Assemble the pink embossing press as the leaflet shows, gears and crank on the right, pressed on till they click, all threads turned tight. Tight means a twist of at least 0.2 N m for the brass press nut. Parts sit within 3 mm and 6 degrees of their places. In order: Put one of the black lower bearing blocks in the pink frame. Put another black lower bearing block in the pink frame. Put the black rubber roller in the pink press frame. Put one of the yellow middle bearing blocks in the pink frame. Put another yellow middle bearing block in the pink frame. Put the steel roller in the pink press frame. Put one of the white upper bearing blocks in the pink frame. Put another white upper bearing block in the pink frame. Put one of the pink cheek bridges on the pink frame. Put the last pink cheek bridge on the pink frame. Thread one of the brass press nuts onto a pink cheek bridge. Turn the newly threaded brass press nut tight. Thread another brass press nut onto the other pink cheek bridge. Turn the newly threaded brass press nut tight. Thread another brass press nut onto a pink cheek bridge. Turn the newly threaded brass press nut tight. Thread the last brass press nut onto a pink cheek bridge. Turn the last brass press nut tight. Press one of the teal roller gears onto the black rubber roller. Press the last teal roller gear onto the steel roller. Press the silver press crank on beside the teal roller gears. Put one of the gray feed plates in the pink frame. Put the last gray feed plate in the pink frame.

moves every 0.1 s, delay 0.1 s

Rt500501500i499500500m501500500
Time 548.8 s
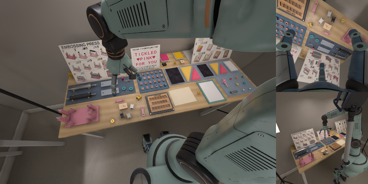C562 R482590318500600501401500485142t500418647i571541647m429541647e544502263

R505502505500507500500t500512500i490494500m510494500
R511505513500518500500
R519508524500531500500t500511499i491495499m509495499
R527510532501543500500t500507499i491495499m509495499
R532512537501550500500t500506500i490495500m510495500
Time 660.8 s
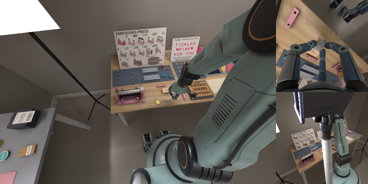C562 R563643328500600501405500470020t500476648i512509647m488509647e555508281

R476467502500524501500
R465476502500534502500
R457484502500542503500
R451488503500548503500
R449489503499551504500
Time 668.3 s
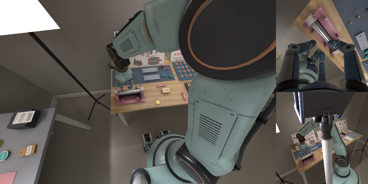C562 R486625332498600500579502561037t500474647i523513647m477513647e534510280

R553512501501462500500
R555513501500461500500
R555513502500461499500
R554512502501462499500
R554512501501462499500
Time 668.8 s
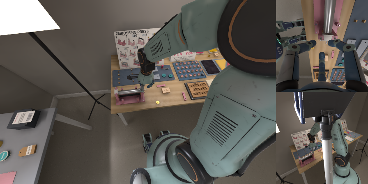C562 R516632334498600500520501598037t500474647i523513647m477513647e543507278

R555512501500461499500
R554513501500461499500
R554513502501461499500
R554513502501461499500
R555513502500462499500
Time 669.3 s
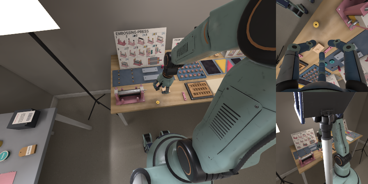C562 R545638335498600500450499587037t500474647i523513647m477513647e551508281

R555513501500461499500
R554513502501461499500
R554513502501462499500
R553514502500463499500
R550516502500465498500
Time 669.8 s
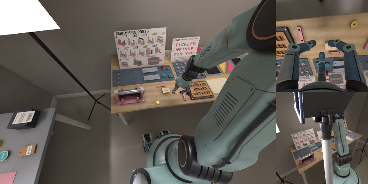C562 R575645336498600500405498532037t500474647i523513647m477513647e562513289

R540524502501472498500
R528531501500480499500
R515531501500488499500
R506525501
R501515500
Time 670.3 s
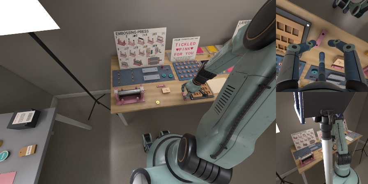C562 R591659336499600500400499493037t500474647i523513647m477513647e571522300

R500505500
hold
hold
R500505501500499500500
R499510501
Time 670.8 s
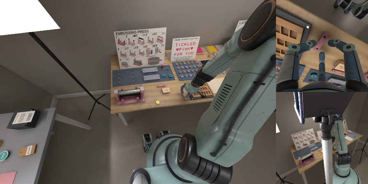C562 R592662337500600500400500493037t500474647i523513647m477513647e572523302

R499511501
R500509501
R500507500
R500504500
hold
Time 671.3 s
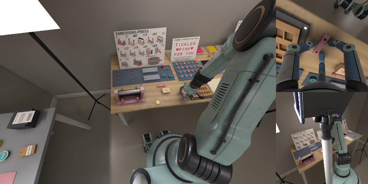C562 R591667337500600500400500492037t500474647i523513647m477513647e573526305

hold
Rt500506500i495497500m505497500
hold
Rt500506500m505497500
Rt500506500i495497500m505497500
Rt500506500i495497500m505497500
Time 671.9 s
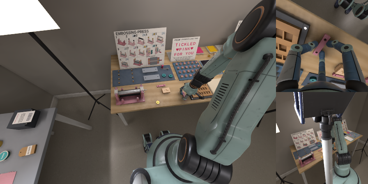C562 R591667337500600500400500492026t500480647i519511647m482511647e573526305

Rt500501500i495497500m503499500
Rt500500499i495496499m500500499
R500501500i494496499
Rt500504499i498498499m503498499
Rt500508497i496496497m507495497
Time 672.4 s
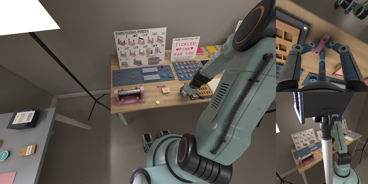C562 R591667337500600500400500492021t500480647i513509647m484510647e573526305

Rt500510497i495495497m509494497
Ri494495497m506494497
Rt500508497m503495498
Ri498494498m500495499
hold
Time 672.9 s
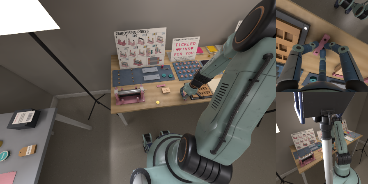C562 R591667337500600500400500492015t500481647i511509646m489509645e573526305

R499499500
R498491500
R494481500i496495497m504496498
R479476500
R463474501500499499500
R454476502
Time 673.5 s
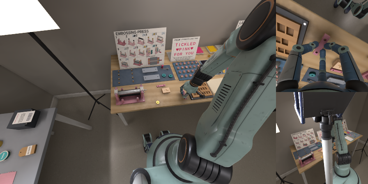C562 R587660337500600501400500492015t500481647i510509646m490509645e569521300

R451478502499499499500m502495498
R449478501499499500500
R449479501500498500500
R449479501
R449479501499499500500
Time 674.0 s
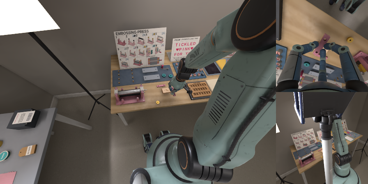C562 R558647337503600501401503490014t500481647i510509645m490509645e552511288

R449478502499499500500
R449478502499499500500
R449479502499499500500
R449479502i498495498m501494498
R448479502500499500500
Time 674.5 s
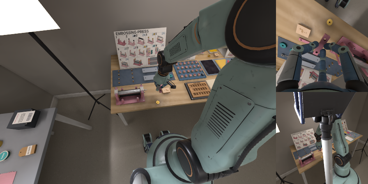C562 R530635337505600500401505488014t500481647i510509645m490509645e544508281

R450480502500498500500
R455485502i497495498m502496498
R462491501
R476501501
R489509501499499500500
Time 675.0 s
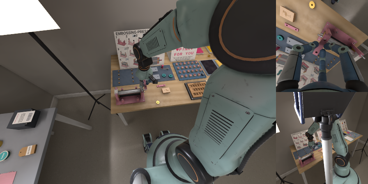C562 R507627338505600500401505486014t500481647i509509645m490509645e538509281

R496510501
R499507500500500501500
hold
hold
hold
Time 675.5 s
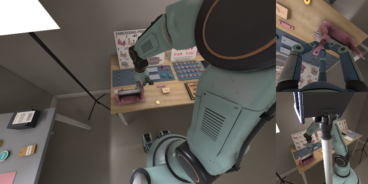C562 R505630338505600499401505486014t500481647i509509645m490509645e536511283

hold
R500506500502500499500
R500511499503500498500
R500511499502499499500
R500509500
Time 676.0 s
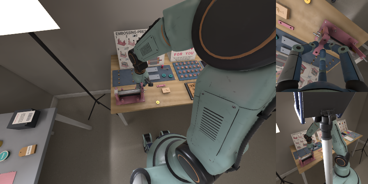C562 R505634338506600502401506485014t500481647i509509645m490509645e535511284

R500510500
R500512500
R500510500
R500506500
R500503500
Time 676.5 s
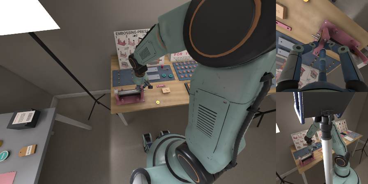C562 R505639338506600502401506485014t500481647i509509645m490509645e534513287

hold
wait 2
Rt500507497i499496498m501496499
Rt500501498i504499500m496499500
Rt500496499i510503501m490503502
Rt500494500i512504502m488504502
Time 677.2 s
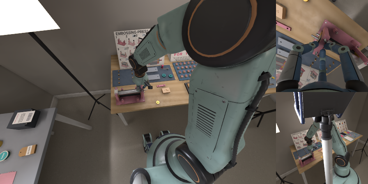C562 R505639338506600502401506485016t500480647i511509645m489509645e534513287

Rt500494500i512504502m489504502
Rt500496500i506502501m494502501
Rt500499500i502501500m498501500
hold
Rm501500500
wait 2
R500490500t500503499i497498499m503498499
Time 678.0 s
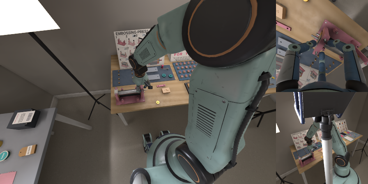C562 R505639338506600502401506485035t500474647i522513647m478513647e534513287

R500480500500501500500t500502500i499499500m501499500
R503473502500506500500
R507473505501513500500
R514486510501527501500
R521502514502540502500
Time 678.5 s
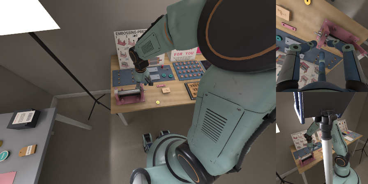C562 R507628339506600502400506500032t500476647i521512647m479512647e538510282

R524509516502546502500
R525510516502547502500
R525510516501547501500
R525510516501547501500
R524510516502546501500
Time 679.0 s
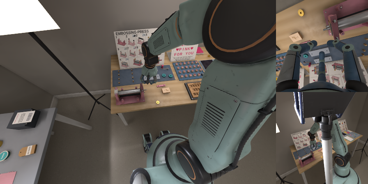C562 R520632348503600500436502577032t500476647i521512647m479512647e541513288

R524510516502546501500
R524512515501545501500
R522514514500543501500
R519519512500536501500
R515526510501529501500
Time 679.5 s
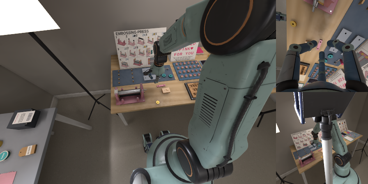C562 R533639356501600500513500599032t500476647i521512647m479512647e545517297

R509534506501518500500
R505540503500509500500
R502534501500503500500
R501525500
R500513499
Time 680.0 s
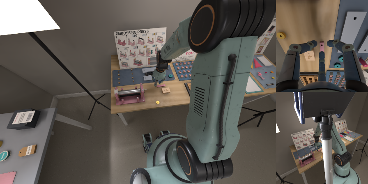C562 R536657359500600500537500593032t500476647i521512647m479512647e544527307

hold
hold
R500505500
R500510499500501500500
R500511499
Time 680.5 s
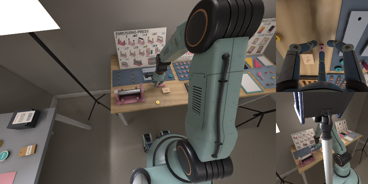C562 R536661359500600500537500593032t500476647i521512647m479512647e544528309

R500510500
R500508500
R500506500
R500504500
R500504500
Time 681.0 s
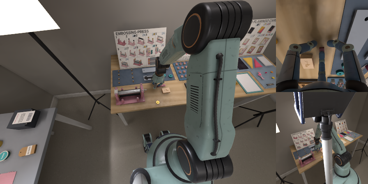C562 R537665359500600500537500593032t500476647i521512647m479511646e544530311

Rm500501501
R498503500
R493503499
R488503498
R485504497
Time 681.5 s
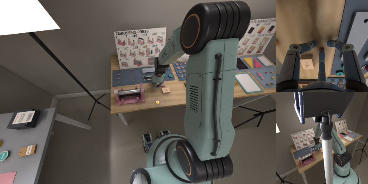C562 R534665358501600500537500593032t500476647i521512647m479512646e542530311

R483504497
R483504498m500500502
R485503498
R492499499m500499500
R498496499
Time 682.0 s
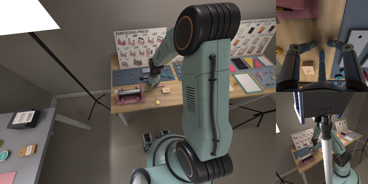C562 R527665357500600500537500593032t500476647i521512647m479512648e539531311

R500492500
R500489501
R500487500
R500487500
R500492500
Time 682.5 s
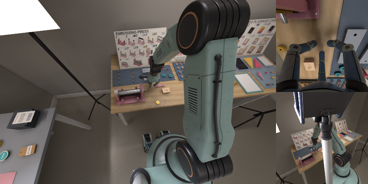C562 R527659357500600500537500593032t500476647i521512647m479512647e540527307

hold
hold
R501493500500499500500t500498500i501501500m499501500
R504486501500496500500
R514482503500487500500
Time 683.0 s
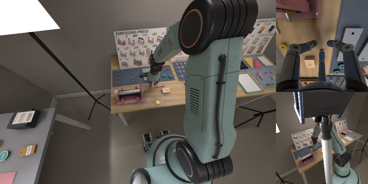C562 R528656357500600500535500594034t500475647i522512647m479512647e541525305

R524484506500477500500
R531491508500470500500
R532501508500469500500
R525513505500476500500
R515523503500485500500
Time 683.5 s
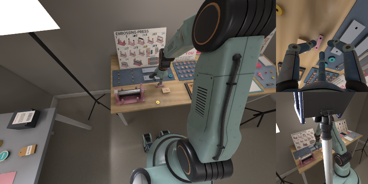C562 R542654361500600500488500599035t500474647i522513647m478512647e547525306

R507524501500493499500
R502519500
R500510500
hold
hold
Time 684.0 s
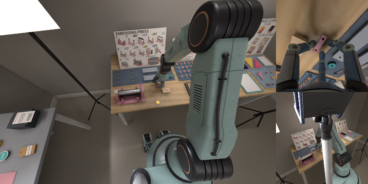C562 R544662361500600500482500598035t500474647i522513647m478512647e548529311

R499505499
R499510499
R500511500500499500500
R500508500
R500506500
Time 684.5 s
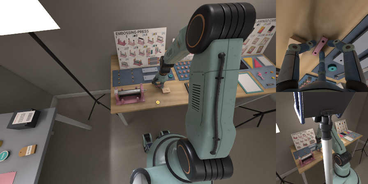C562 R544666361500600500481500598035t500474647i522513647m478512647e547532313

R500504500
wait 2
Rt500506500i496498500m505497500
hold
Rt500506500i496498500
Rt500506500i496497500m505497500
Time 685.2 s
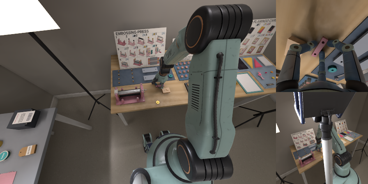C562 R544667361500600500481500598027t500479647i519511647m482510647e547532313

Rt500504500i496497500m505497500
Rt500501500i495497500m501500500
Rt500500499i495497499
Ri494496499m499500499
R500502500
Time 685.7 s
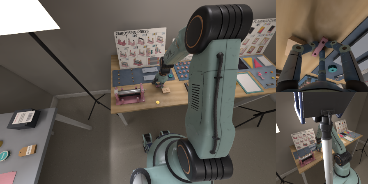C562 R544667361500600500481500598022t500480647i515509647m484510647e547532313

Rt500505498i497498498m505497498
Rt500509497i495496497m509494496
hold
Rm504495498
Ri497495498m501496499
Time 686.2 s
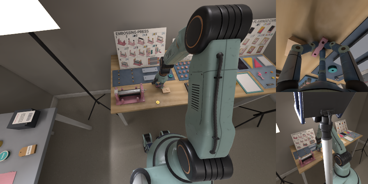C562 R544667361500600500481500598015t500481647i511509646m489509645e547532313

Ri496495497m503496498
hold
hold
R500490501
R500477501
